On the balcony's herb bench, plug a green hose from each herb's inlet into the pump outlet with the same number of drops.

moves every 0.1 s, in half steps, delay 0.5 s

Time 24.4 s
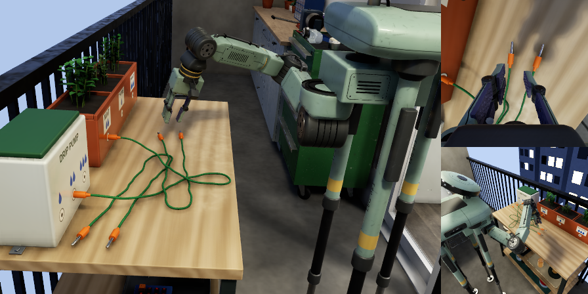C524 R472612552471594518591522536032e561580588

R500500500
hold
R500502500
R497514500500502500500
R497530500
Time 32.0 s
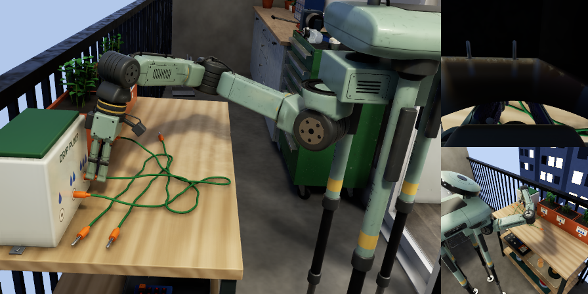C524 R435618467479597486498513599013e497579549

hold
hold
hold
R500496500
R506484503
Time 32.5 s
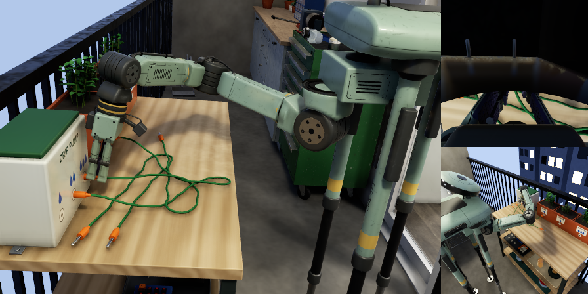C524 R436618468479597487498513599022e497579549

R514466505499502501500
R531444517499516504500e524464521
R544432534499530510500
R550442561499540516500
R550462582498544520500
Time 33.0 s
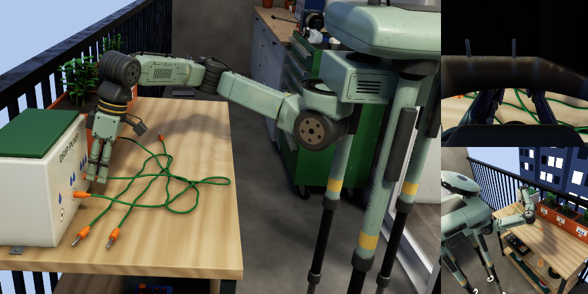C524 R436618468480597487498513599032e497578549

R545484600495546517500e586488577
R540496608494546513500
R533502613493546507500
R527502613493546505500e584510556
R523502615493546499500e581508548
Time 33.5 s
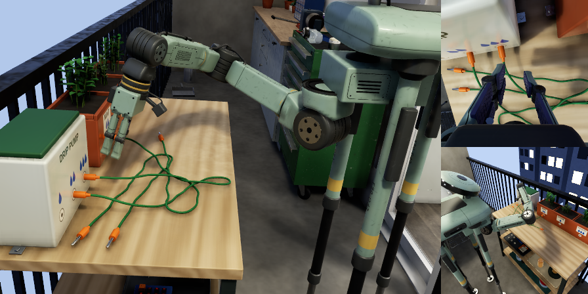C524 R445604477468594492519515597032e505570557

R521502621493548499500e579510541
R518510618493546496500e570514533
R519520614493546493500e564516528
R520534612492548488500e555518522
R520544604491548486500e548520519
